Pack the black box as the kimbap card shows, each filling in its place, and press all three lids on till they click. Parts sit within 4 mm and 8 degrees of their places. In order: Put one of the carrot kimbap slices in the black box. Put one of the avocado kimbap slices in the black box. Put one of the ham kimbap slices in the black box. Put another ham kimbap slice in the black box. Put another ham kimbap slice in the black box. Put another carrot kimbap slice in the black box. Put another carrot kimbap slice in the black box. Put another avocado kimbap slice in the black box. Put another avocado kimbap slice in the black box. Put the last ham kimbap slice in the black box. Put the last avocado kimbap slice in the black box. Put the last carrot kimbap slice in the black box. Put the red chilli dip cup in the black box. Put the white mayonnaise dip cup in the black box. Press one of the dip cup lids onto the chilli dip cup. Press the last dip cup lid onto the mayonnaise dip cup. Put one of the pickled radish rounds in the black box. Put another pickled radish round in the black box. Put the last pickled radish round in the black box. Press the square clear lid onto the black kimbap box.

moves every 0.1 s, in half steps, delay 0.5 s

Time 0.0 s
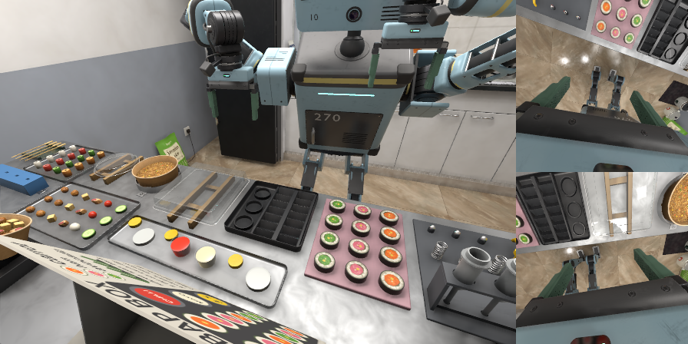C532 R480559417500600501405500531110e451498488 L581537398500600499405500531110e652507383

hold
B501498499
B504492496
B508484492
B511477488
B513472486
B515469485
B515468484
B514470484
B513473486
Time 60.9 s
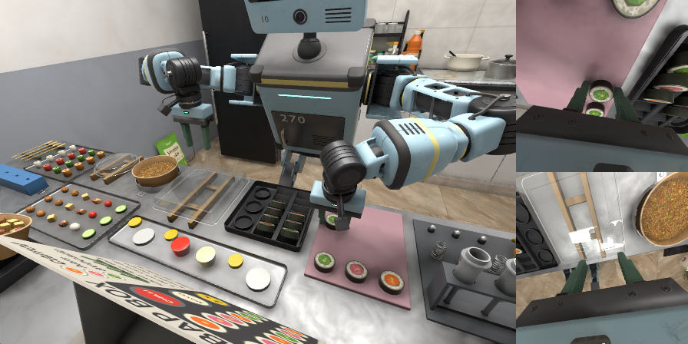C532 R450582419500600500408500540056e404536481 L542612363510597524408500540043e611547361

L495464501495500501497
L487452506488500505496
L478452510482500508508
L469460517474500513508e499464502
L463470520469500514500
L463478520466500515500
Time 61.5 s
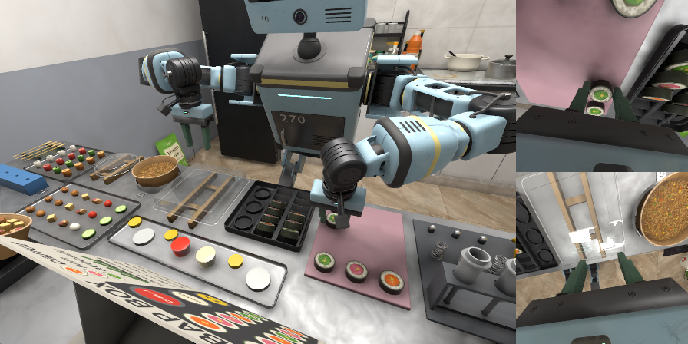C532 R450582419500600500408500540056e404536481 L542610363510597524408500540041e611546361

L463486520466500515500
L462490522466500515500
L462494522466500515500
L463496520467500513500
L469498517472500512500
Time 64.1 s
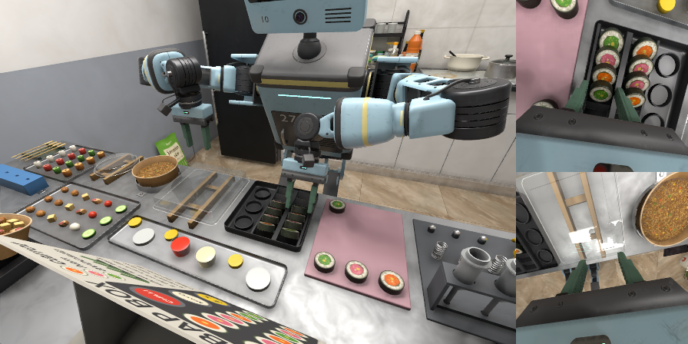C532 R450582419500600500408500540056e404536481 L521608374484591462408500540049e597539361

L541500505528500488500e541500501
L545506506530500488500e540502503
L545508506531500486500
L545506506531500486500
L546506508530500488500
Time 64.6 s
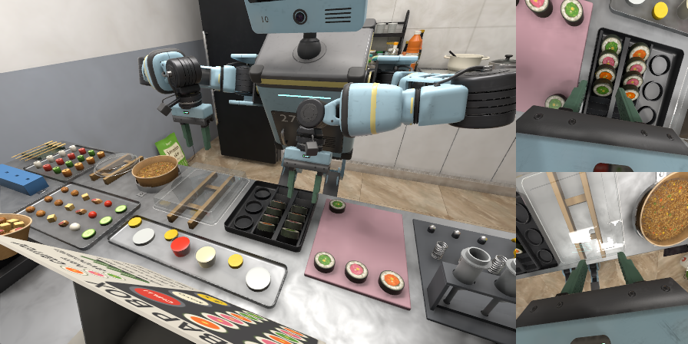C532 R450582419500600500408500540056e404536481 L524600375486593467408500540053e601535362

L546510508530500488500
L544514507530500488500
L541516505529500487500
L530512504522500490500
L520508502513500494500
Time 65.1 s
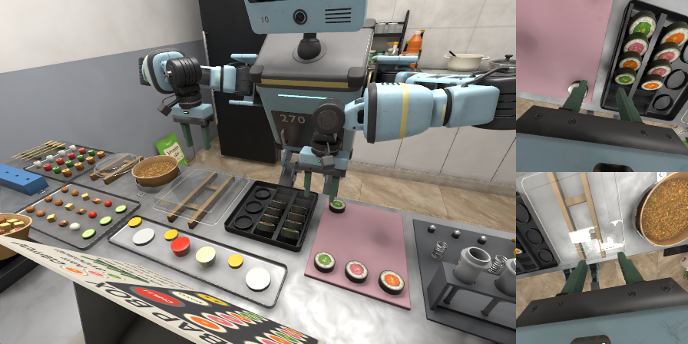C532 R450582419500600500408500540056e404536481 L536601376498600495408500540053e611537362

L511504502506500497500
hold
hold
L498518499
L499536497498500499497e497508498
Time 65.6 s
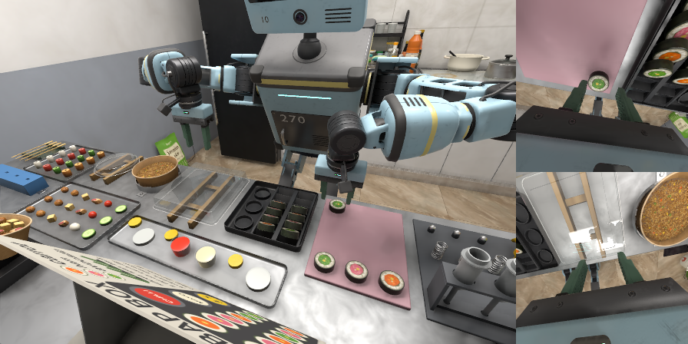C532 R450582419500600500408500540056e404536481 L547604378509597521408500540053e618542363

L499536497
L500524500500500500497
L500514500
hold
hold
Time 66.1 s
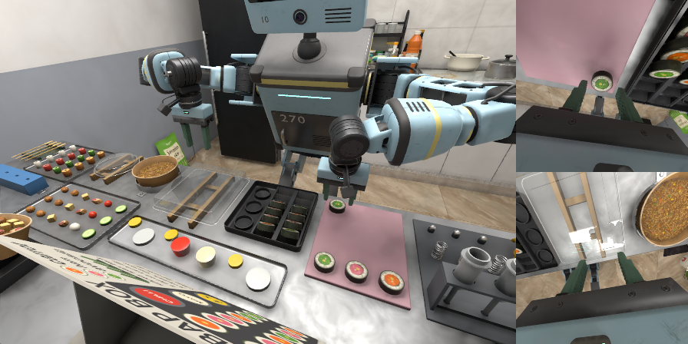C532 R450582419500600500408500540056e404536481 L548606378510597524408500540053e619544363

L500500500500500500497
hold
L500500500500500500497
hold
L500498500
